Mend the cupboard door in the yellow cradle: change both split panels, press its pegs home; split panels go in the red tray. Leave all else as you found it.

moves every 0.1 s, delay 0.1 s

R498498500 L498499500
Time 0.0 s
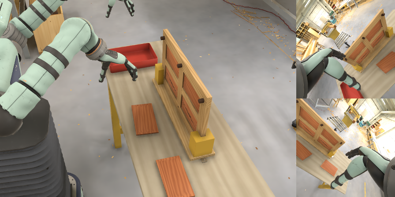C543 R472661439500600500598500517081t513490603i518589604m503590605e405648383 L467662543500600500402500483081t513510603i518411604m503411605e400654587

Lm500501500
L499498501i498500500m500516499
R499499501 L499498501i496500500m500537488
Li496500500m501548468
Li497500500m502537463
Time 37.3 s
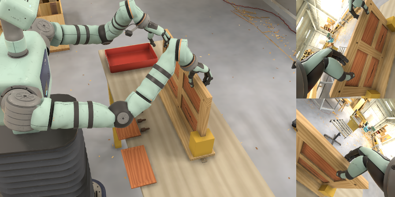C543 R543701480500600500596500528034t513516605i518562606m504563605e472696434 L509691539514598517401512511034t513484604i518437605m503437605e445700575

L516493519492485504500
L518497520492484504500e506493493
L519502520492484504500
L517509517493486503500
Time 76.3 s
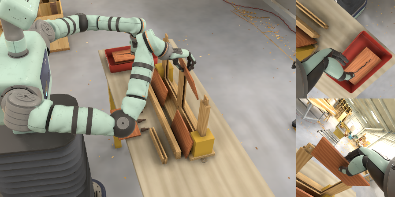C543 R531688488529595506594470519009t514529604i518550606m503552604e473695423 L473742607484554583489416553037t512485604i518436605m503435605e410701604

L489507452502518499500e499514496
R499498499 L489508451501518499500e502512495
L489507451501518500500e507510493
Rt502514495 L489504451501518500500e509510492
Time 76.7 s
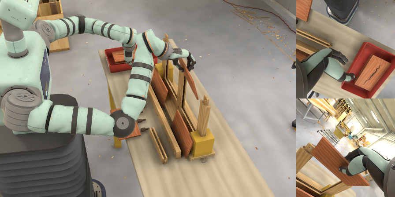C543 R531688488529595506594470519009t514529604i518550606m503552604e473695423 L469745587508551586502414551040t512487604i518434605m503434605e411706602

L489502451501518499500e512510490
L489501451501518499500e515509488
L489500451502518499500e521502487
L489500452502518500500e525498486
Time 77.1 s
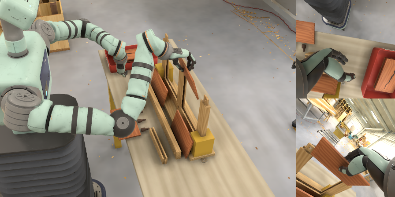C543 R531688488529595506594470519009t514529604i518550606m503552604e473695423 L466746565532549581514413547040t512487604i518434605m503434605e418709597

L489501452501518500500e528496484
L489501452501518499500e529497480
L489502452501518499500e530497476
Rt501514495 L489503452501519500500e530499472
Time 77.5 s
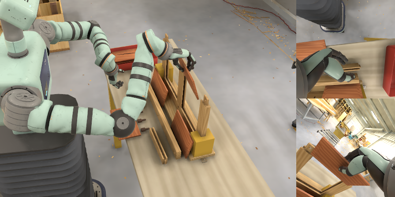C543 R531688488529595506594470519009t514529604i518550606m503552604e473695423 L463747547551546573523411540040t512487604i518434605m503434605e427707591

L489505453501519500500e529500468
L489508453501518499500e527503465
L490510453501518499500e524505462
L490513454501518500500e519509461
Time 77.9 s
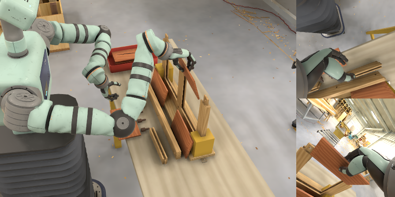C543 R531688488529595506594470519009t513529604i518550606m503552604e473695423 L459751523572543554533410528040t512487604i518434605m503434605e443707573

L489516454501518500500e510519462
L489519455501518499500e500528464
L490519460501516499500e495529471
L492516469501513500500e493524479
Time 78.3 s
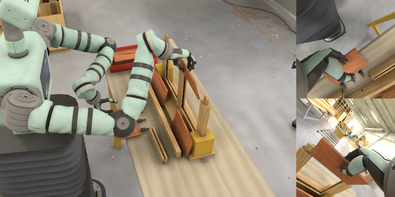C543 R531688487529595506594470519009t513529604i518550606m503552604e473695423 L456757505583541537537409517040t513487604i518434605m503434605e446713560

L495510481500508500500
L497503492499504500500
hold
hold
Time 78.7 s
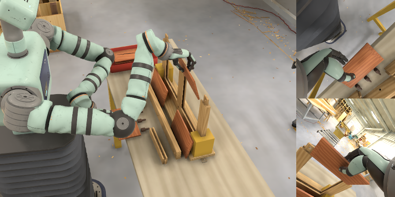C543 R531688487529595506594470519009t513529604i518550606m503552604e473695423 L454763495588541526539409511040t512487604i518434605m503434605e444720553

hold
hold
L499499501
R498497501
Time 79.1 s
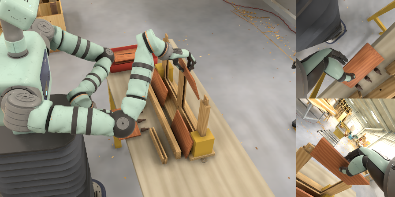C543 R531688487529595506594470519009t513529604i518550606m503552604e473695423 L454763496588541526539409512040t512487604i518434605m503434605e444720553

hold
R499498501
hold
hold
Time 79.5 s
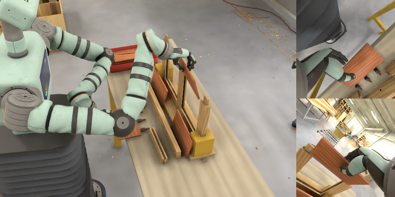C543 R531688488529595506594470519009t513529604i518550606m503552604e473695424 L454763496588541526539409512040t512487604i518434605m503434605e444720554

R505500501499500499500 L499510500501499500500
R511503503498499499500 L501520500
R510504503498499499500 L508519503500499500500
R505505502 L516514506
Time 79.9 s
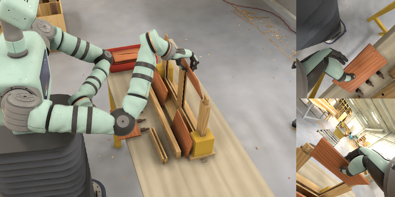C543 R534689489530595504593470520009t513529604i518550606m503552604e474694424 L455769496587541527539409511040t512487604i518434605m503434605e442723554

R500503501 L519510506
R496501500 L518508505t500497500i500502500m500502500
R494500498 L510504503t500495500i500508500m500508500
R494500498 Lt500495500i500510500m500510500
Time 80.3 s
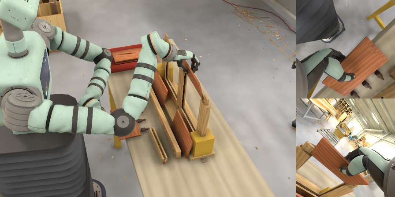C543 R534691489530595504593469521009t513529604i518550606m503552604e473695424 L463774499587541527539409512038t513486604i518435605m503435605e441723557

R498499500499500503500 L499498501t500496500i500504500m500505500
R503498502498500506500 Lt500496500i500504500m500504500
R506497502498500508500
R506497502498500508500 Lt500496500
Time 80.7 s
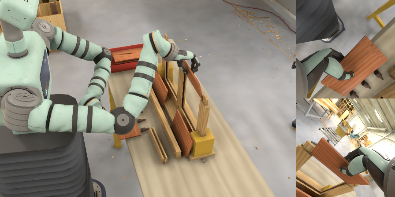C543 R535691489523597502595477521009t513529604i518550606m503552604e474692427 L463773499587541527539409512024t513480604i518443605m503444605e441723557

R506498502497500508500 Lt500499500i500499500
R506497502497500508500 L499497499t500495499i500503499m500502499
R506497501498500508500 L500491500t500499500i500501500m500501500
R505497501498500508500 L501485500t500497500
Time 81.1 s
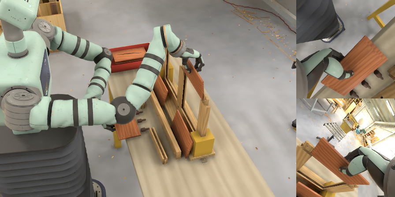C543 R538691490512599498597489522009t513529604i518550606m503552604e474688431 L463773499587541527539409512020t513477604i518445605m503445605e441723557

R505497502498500507500 L501483500t501493498i500504499m500502499
R504497502498500506500 L502484500t501487496i500508498m500505498
R501498501 L501490501t501486495i500509497
R499498500500500501500 L499496500t501489497i499508498m501505499
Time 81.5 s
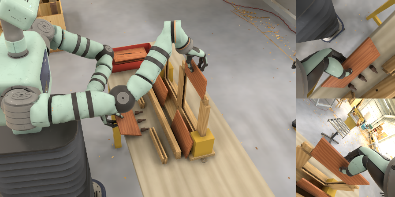C543 R540691491501600495598500522009t513529604i518550606m503552604e473681437 L464767499587541527539409512011t513471602i518448604m503447604e443719558

Li499508498
Lt501490497
R499498499500500499500 Lt501489496i500510497m500506498
L499496500t501488496
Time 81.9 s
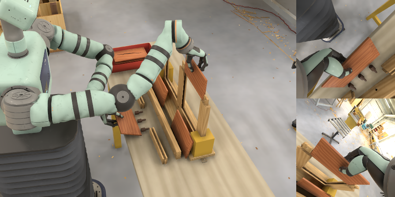C543 R540691491500600496598501522009t513529604i518550606m503552604e473680437 L464767499587541527539409512010t513470603i517448605m504448605e444719558

R498498499 L499484500
L499472500499499499500e507488501
L502468502496495498500e507485504
L506469505493490497500e506484508
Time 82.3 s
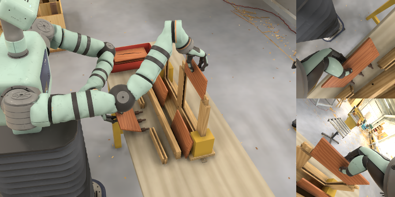C543 R540691491501600495598500522009t513529604i518550606m503552604e473680437 L465757500587541528538409516009t513471603i518449604m504448604e446714559

L508475506490488497500
L509481507489487497500
L508484507489486496500
L508484507489486496500
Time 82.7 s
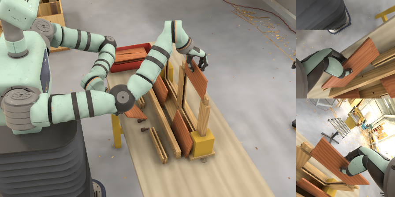C543 R541691491501600496598500522009t513529604i518550606m503552604e473680437 L468749503583542537530411534009t514471603i518449604m504449604e447710563

L509484507488486496500
L509484507488487496500
L509484507489487496500
L509484507489486496500
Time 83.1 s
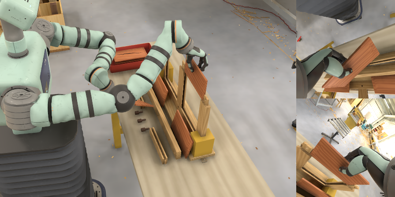C543 R540691491501600495598500522009t513529604i518550606m503552604e473680437 L473742507576546547514419557009t514471603i518449604m504449604e445708569

L509484507489486496500e495500510
L508484507488487496500
L508484507488487496500
L508484507489486496500
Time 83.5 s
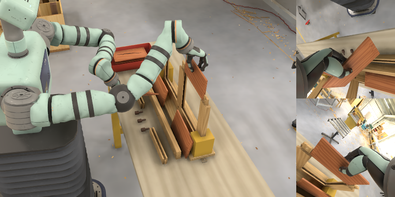C543 R541691491501600496598500522009t513529604i518550606m503552604e473680437 L477737510569550552499429570009t514471603i518449604m504449604e443707572

Rt501514495i498486494m501497499 L509484507489486496500
L509484507489487496500
L509484507489487496500
L509484507488487496500
